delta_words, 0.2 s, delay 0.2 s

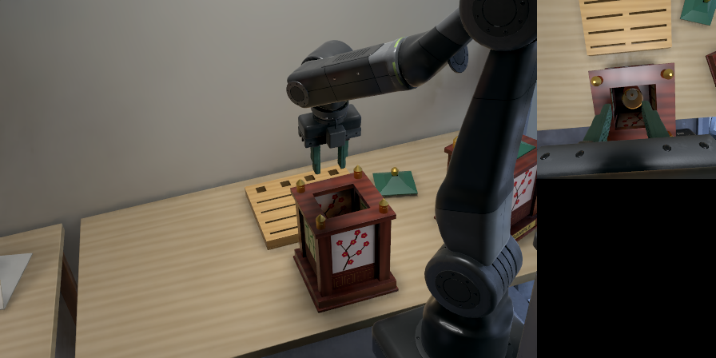R 59 612 935, -4 99 14, 97 0 25, 42. Camera 899, -6 56 83, 99 10 0

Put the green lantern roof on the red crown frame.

R right 48 down 25 away 101 tipnear 2 cw 1 tipright 1
